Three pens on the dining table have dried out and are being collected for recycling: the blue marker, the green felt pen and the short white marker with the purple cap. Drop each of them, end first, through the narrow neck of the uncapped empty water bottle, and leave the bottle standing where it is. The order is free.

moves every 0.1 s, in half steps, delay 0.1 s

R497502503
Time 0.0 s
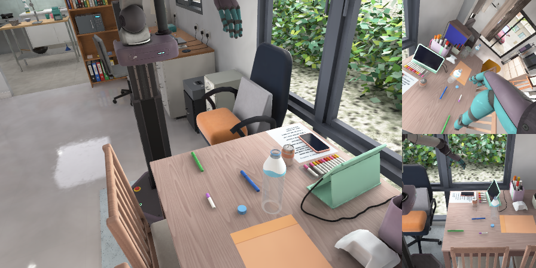C532 R525552504500600500532500405096t515488623i521606624m504606625r487607622l472604602e439463556

R497504503
R497514503e495510504
R496526501e495524504
R496542501e495540504
R497554500e495548504
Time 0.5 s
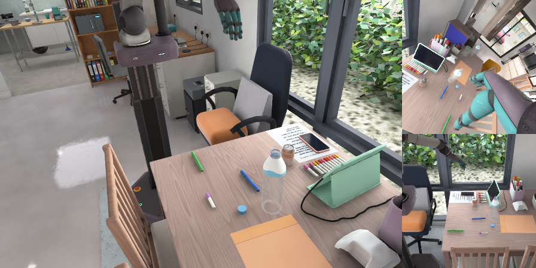C532 R525555504500600500532500405096t515488623i521606624m504606625r487607622l472604602e439466556

R498566501e498554501
R497568503e498556501
R497564503e497556503
R496558501e495554504
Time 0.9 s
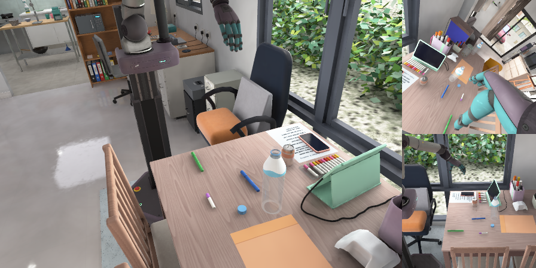C532 R525566504500600500532500405096t515488623i521606624m504606625r487607622l472604602e440475556

R496556501e495554504
R496558501e495554504
R498556501e495554504
R498556501e495554504
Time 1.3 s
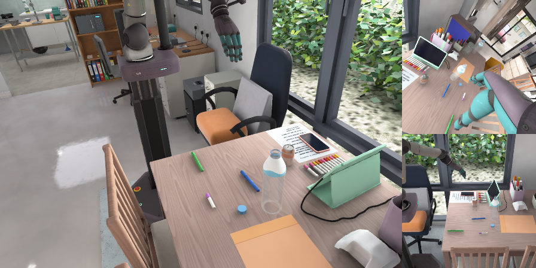C532 R525575504500600500532500405096t515488623i521606624m504606625r487607622l472604602e440484556

R498556501e495554504
R497556503e494554505
R497558503e495554504
R497556503e494554505
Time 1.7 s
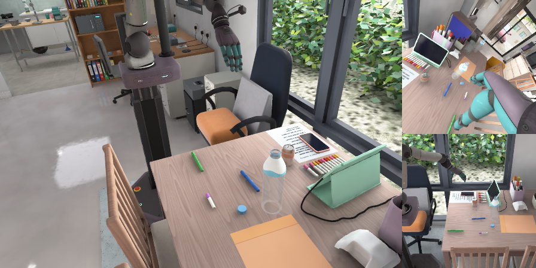C532 R525584504500600500532500405096t515488623i521606624m504606625r487607622l472604602e440493556

R497556503e495554504
R497556500e495554504
R497554500e494554505
R497550500e492554506
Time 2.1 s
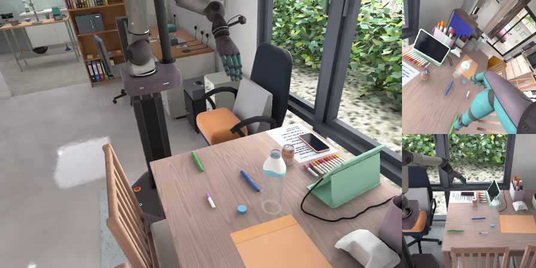C532 R525593503500600500532500405096t515488623i521606624m504606625r487607622l472604602e440502556

R497542503e491550508
R497528503e491534508
hold
hold
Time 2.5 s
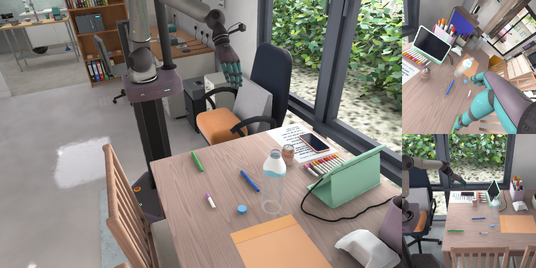C532 R525598504500600500532500405096t515488623i521606624m504606625r487607622l472604602e439509557

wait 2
Rm500499500
Ri498500500m500488501r500494501l500499500
Ri496500500m500457488r500467498l502482507
Ri495500500m502442464r502438474l505451500
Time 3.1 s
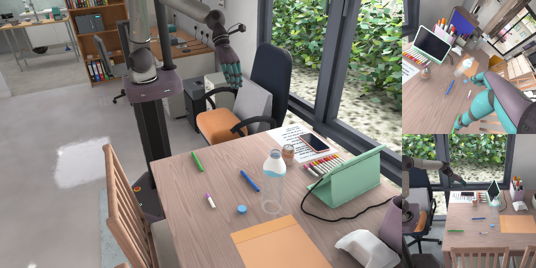C532 R525598504500600500532500405096t515488623i520606624m504598626r487603622l472603603e439509557

Rm502456455r502445453l507438474
Ri498500500m502480465r503469452l505456455
Rr501493472l503484459
Rm500498493r500499491l500499480
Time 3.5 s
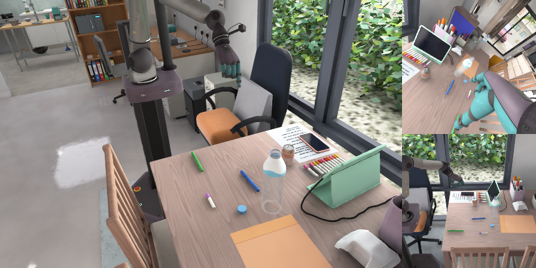C532 R525598504500600500532500405071t515488623i516605624m506544580r490540574l478538572e439509557

Rm500500496r500500498
R495502497t500510501i500490501r500501496l500501497
R493506488t500512501i500489501
R486514470497494500500t500513501i500487500
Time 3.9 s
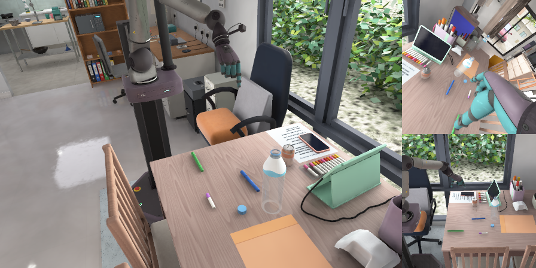C532 R525598503500600500532500405063t515493624i516599625m506544575r490540568l478539560e439509556

R475526448494484499500t500510497i499487490l501500500
R466540427489474499500t500511490i500486484
R460552411484464500500t501513483i501489484
R458564405483456501500i502490491
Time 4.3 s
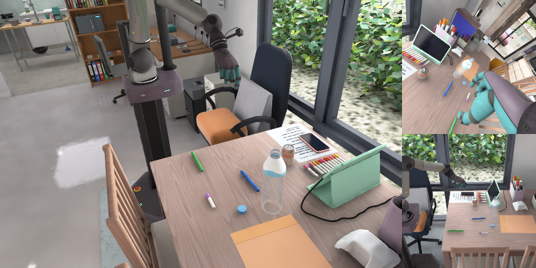C532 R522602494500600497541497409037t516509619i515580613m506544575r490540566l479539559e438510553

R459572407481452503500t501511491i502490497
R458578412481452503500t500511497i501490500
R462580420483452504500t501510499i500495500
R464582426484450506500t500503500i499500500
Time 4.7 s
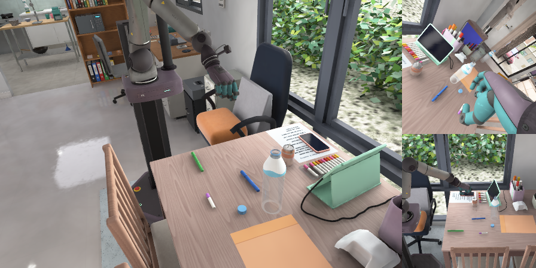C532 R516613479500599487563490423018t517523607i517568608m506544575r490540566l479539559e440513545

R466584427487450506500t500498499i500498499m500500498r500500499l500500499
R468582433488452505500t500499500i500498500m500500499l500500501
R470580442491456505500t500502500l500500501e437554386
R475574451492460506500t500504500m500500501l500500501e390574368
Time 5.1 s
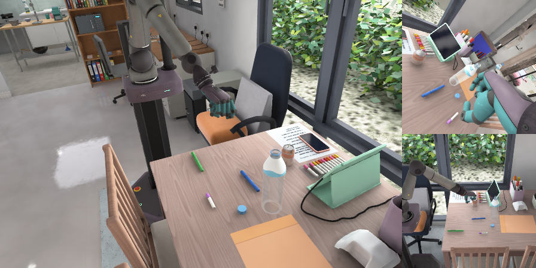C532 R511626466501598480582488444016t517524606i517567607m506543573r490540566l479539559e439520531

R476574452495462507500t500501499i500498499e340610344
R475572448495460507500t501503499i501495499m500500499r500500499l500500498e314652342
R474572444497456505500t500500499i500499500m501500500r500500501l501500500e313690356
R473574439497452505500t500503499i500497499m500500499r500500499l501500499e335714382
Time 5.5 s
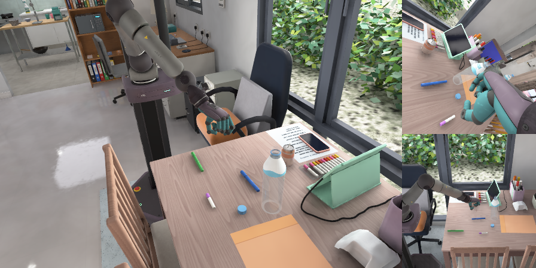C532 R508639458501598478593491464011t517527606i518564607m506543573r490540565l478539559e416541505

R472578438499450506500t500500501i500502501m500500501r500500501l500500501e370724413
R472586438501448507500e415716438
R473594439504448507500e456698459
R476600442505448506500e494676471
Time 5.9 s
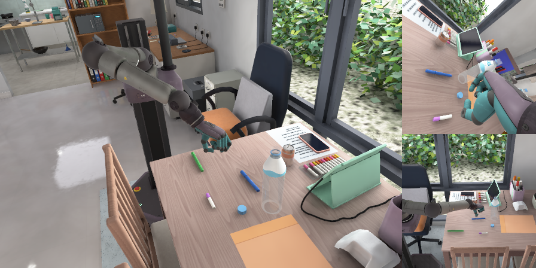C532 R504651447503598478599495490011t517528606i518565608m506543574r490540566l478539560e399576493

R476606442506448508500l501500500
R476612442506446508500
R476614442505452506500
R478614448505462503500
